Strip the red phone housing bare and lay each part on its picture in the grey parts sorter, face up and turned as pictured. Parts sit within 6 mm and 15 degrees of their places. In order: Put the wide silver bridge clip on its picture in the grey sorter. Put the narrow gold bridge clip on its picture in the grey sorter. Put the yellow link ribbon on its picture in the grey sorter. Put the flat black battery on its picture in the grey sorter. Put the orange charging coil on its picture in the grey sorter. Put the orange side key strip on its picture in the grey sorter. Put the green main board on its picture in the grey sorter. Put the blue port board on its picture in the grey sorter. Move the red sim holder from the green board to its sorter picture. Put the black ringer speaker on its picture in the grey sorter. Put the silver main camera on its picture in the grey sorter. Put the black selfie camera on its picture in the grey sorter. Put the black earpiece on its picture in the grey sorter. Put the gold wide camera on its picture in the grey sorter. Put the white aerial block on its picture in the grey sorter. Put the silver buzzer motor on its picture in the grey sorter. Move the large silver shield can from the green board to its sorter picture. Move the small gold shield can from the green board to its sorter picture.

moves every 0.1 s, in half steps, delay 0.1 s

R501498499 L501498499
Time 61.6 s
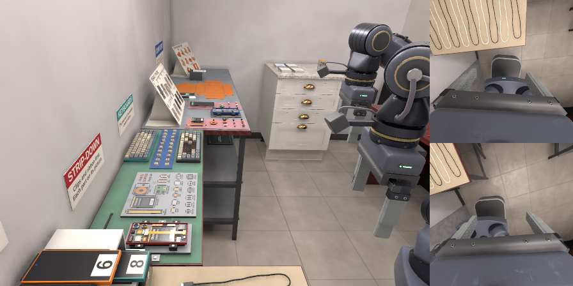C527 R587580415500600500516500599110e657553428 L565582339500600500516500599110e624552297

B501498500
B505493501
B510486503
B515479505
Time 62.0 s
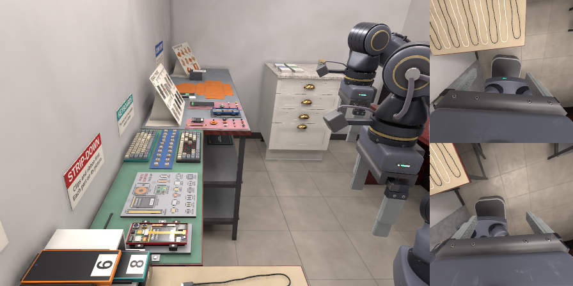C527 R585580417500600500516500599110e655553431 L563582341500600500516500599110e623552300

B520472506
R503500503 L503500503 B524465507
B528460509
B533454510
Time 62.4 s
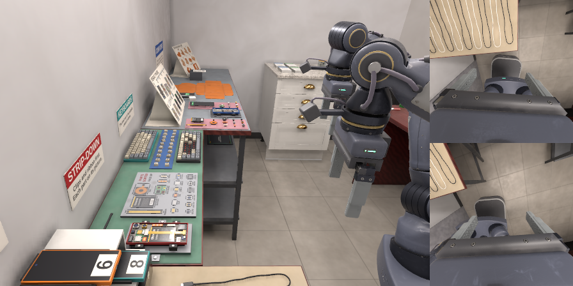C527 R578580428500600500514500599110e649553441 L557582352500600500514500599110e618552310

B536451511
B538447511
B540443512
B541441512
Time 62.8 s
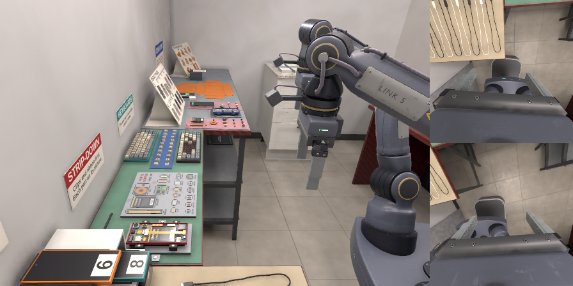C527 R563580449500600500511500599110e635553462 L545582372500600500511500599110e609552330

B541442513
B543441513
B542441513
B541443512
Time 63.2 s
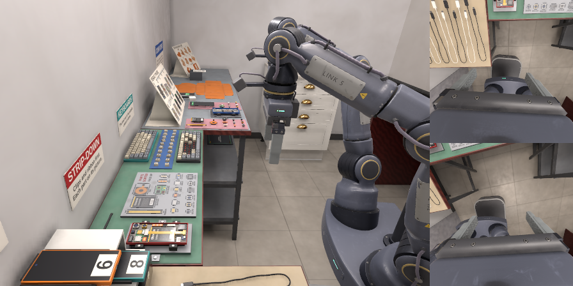C527 R544580475500600500507500600110e612553494 L529582397500600500507500600110e592552361

B538446512
B537448511
B534452510
B531457509
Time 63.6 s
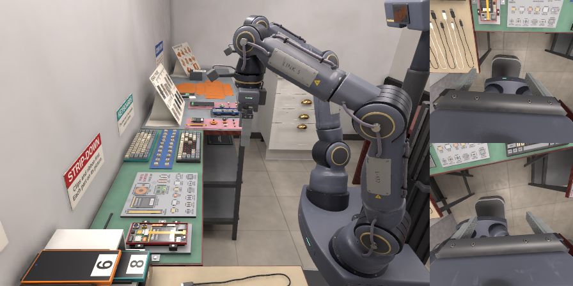C527 R528580495500600500503500600110e596553516 L516582417500600500504500600110e580552382

B527462508
B522469507
B517476505
B512483504
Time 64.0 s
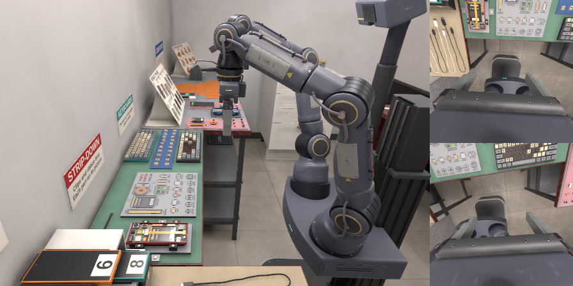C527 R518580506501600499502500600110e587553527 L507582428500600500502500600110e573552393

B507489502
B504495501
B510494502
B522489504
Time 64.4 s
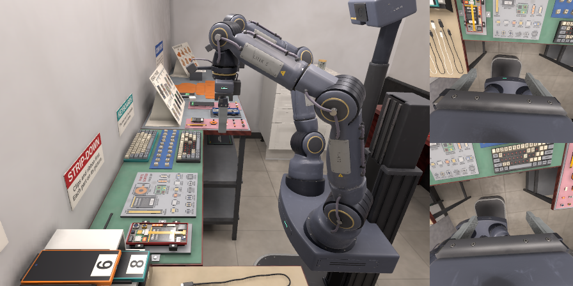C527 R515580509500600500501500600110e583553532 L505582431500600500501500600110e570552398

B536481507
B546476509
B550473509
B551473509
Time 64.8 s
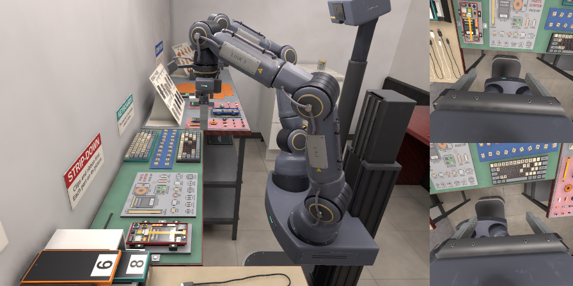C527 R498580515500600500499500600110e568553538 L490582437500600500499500600110e558552405

B547475509
R504498499 B538480508
B526486505
B512494502
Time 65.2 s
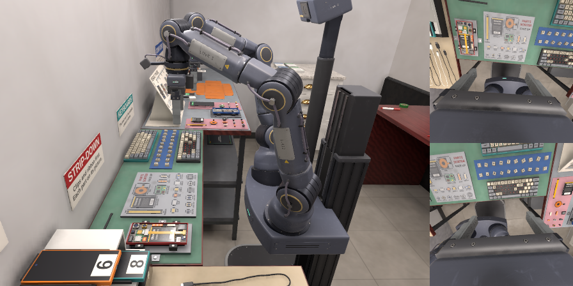C527 R478580523501600500496500600110e547553548 L472583444501600500497500600110e540552414

hold
hold
hold
hold
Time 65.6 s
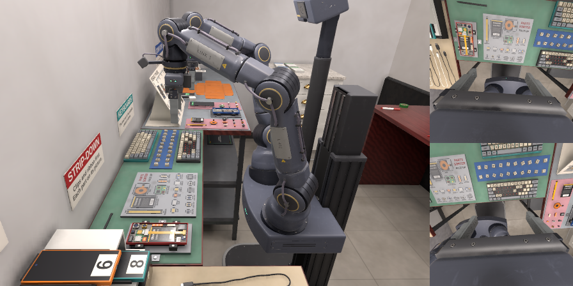C527 R478580523500600500496500600110e544553549 L471582444500600500496500600110e538552415

hold
hold
hold
L500506494500500500460
L499514487500500500460
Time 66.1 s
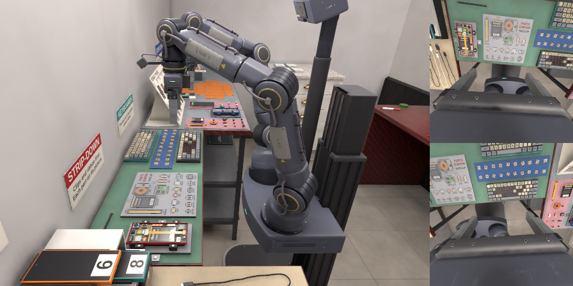C527 R477580523500600500496500600110e543553549 L470583444500600500496500600110e537552415

L494530473500500500460
L490548460
L486568444
L483584431500500500460
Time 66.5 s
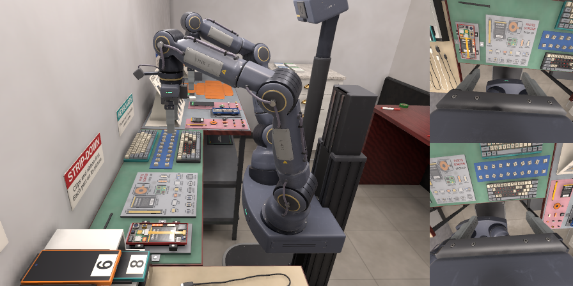C527 R477580523500600500496500600110e543553549 L469591438500600500497500600087e539552412

L480592423500500500460
L479596421500500503462
L477598420
L478600417
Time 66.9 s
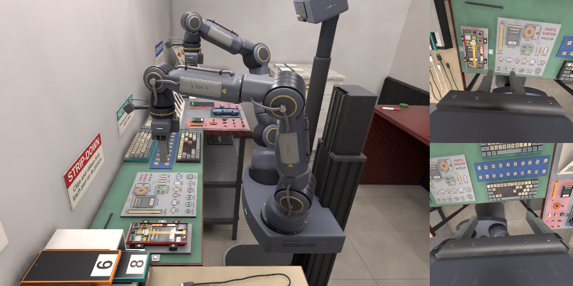C527 R477580523500600500496500600110e543553549 L464611422500600500497500600030e541553406

L477598420500502500500
L479596421
L480590426
L483580434
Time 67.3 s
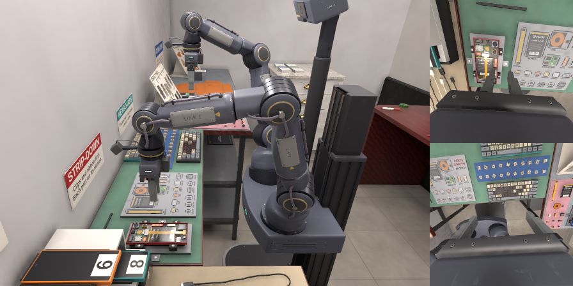C527 R477580523500600500496500600110e543553549 L459632405500600500497500600028e536555402

L486566447
L490550463
L495536477
L498530489
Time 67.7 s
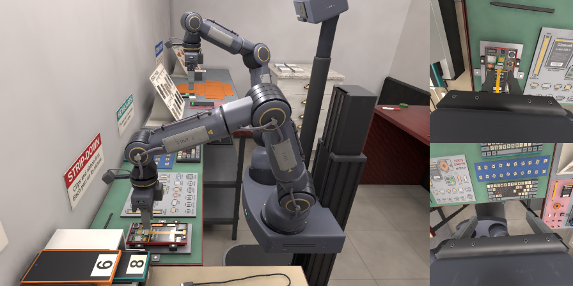C527 R477580523500600500496500600110e544553549 L456645395500600500497500600028e530559400

L500518497
L503512500
hold
hold
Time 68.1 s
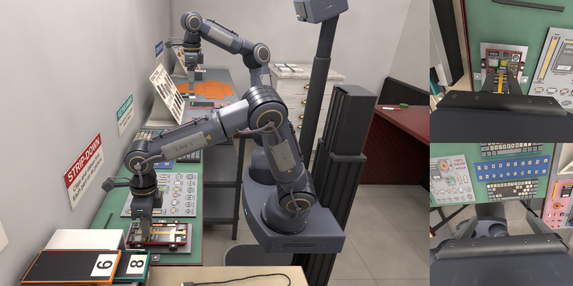C527 R477580523500600500496500600110e544553549 L456649394500600500497500600028e528560399

hold
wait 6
L504504502
L506508500
L506508500
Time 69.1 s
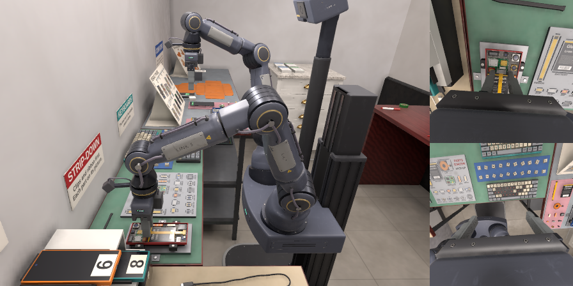C527 R477580523500600500496500600110e544553549 L456650394500600500497500600028e528560399

L503506500
L500504500
hold
hold
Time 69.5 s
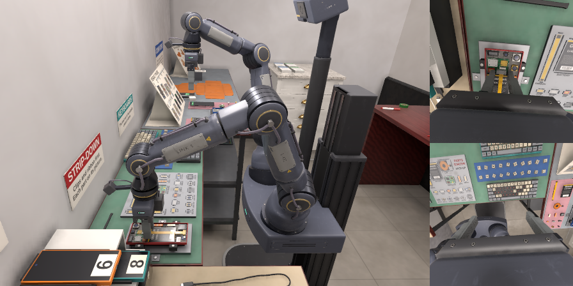C527 R477580523500600500496500600110e544553549 L456651394500600500497500600028e528560399

L500500500500500500490
hold
hold
hold
hold
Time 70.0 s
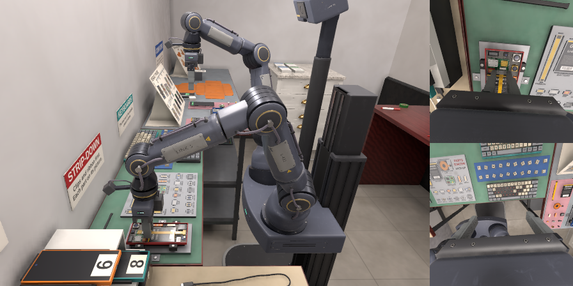C527 R477580523500600500496500600110e543553549 L456651394500600500497500600021e527560399

hold
L501500501500500500495
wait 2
L501492501
L501486501
L505476506
L508474514
L513476532
